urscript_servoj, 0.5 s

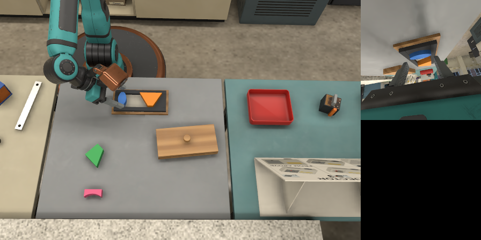R joints 1 -18 131 48 75 -107, 445 153 48, 1 72 -69, -100 1 0, 65. Camera 1022 325 1050, -44 3 -90, 0 100 3
servoj([0.0217, -0.3203, 2.2779, 0.8431, 1.3138, -1.8683])
rq_move(104)

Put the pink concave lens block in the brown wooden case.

servoj([0.0313, -0.2853, 2.2023, 0.8922, 1.0124, -1.5376])
rq_move(83)
